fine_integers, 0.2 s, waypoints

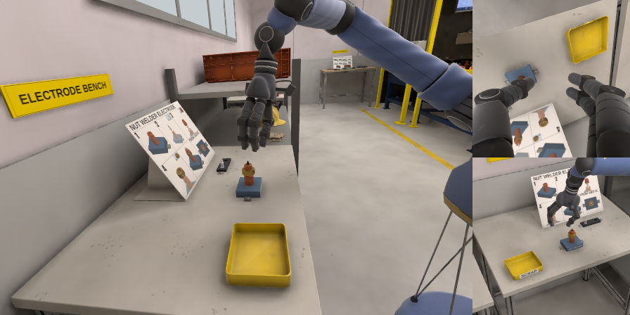R 808 -24 210, 16 19 -97, 42 88 24, 62, tips 0 -43 177, 15 41 178, -15 41 178. Base. Camera 813 608 425, 8 -92 -38, -100 -6 -8
80823,-2381,20972,6711,29280,3393,6157,0,-4317,17685,1517,4088,17828,-1517,4092,17828,0,0,0

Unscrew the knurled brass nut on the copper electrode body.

82010,-5228,19196,11362,28514,2491,6221,0,-4347,17689,1517,4125,17833,-1517,4125,17833,-21,17,0
